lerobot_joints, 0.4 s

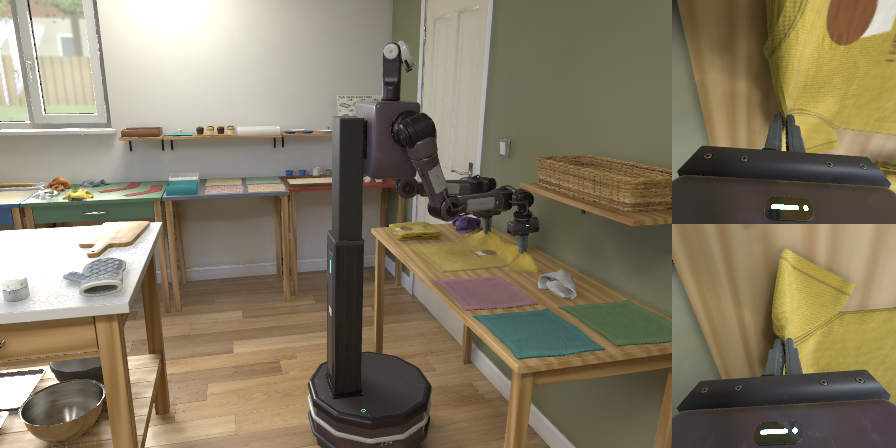R joints 22 -6 -15 71 32 -87 74, 574 -133 55, 11 0 -99, -99 0 -11, 3. L joints 22 -6 -14 71 39 -87 67, 572 141 55, 10 0 -99, -99 -1 -10, 5. Torso joints 831. Base. Camera -531 -1784 676, 20 94 -27, 98 -21 0
{"right_j1.pos": 21.9, "right_j2.pos": -5.8, "right_j3.pos": -14.6, "right_j4.pos": 71.1, "right_j5.pos": 31.6, "right_j6.pos": -87.1, "right_j7.pos": 73.9, "right_grip.pos": 3, "left_j1.pos": 22.1, "left_j2.pos": -6.1, "left_j3.pos": -14.4, "left_j4.pos": 70.8, "left_j5.pos": 39.1, "left_j6.pos": -87.0, "left_j7.pos": 66.8, "left_grip.pos": 5, "t1.pos": 831.4, "forward.pos": 0.0, "left.pos": 0.0, "turn_left.pos": 0.0}

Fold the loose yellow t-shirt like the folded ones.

{"right_j1.pos": 12.7, "right_j2.pos": 1.3, "right_j3.pos": -24.5, "right_j4.pos": 94.9, "right_j5.pos": 38.6, "right_j6.pos": -88.1, "right_j7.pos": 75.8, "right_grip.pos": 0, "left_j1.pos": 11.9, "left_j2.pos": 1.6, "left_j3.pos": -21.5, "left_j4.pos": 95.8, "left_j5.pos": 45.6, "left_j6.pos": -88.4, "left_j7.pos": 66.3, "left_grip.pos": 0, "t1.pos": 831.6, "forward.pos": -0.1, "left.pos": -0.1, "turn_left.pos": 0.0}
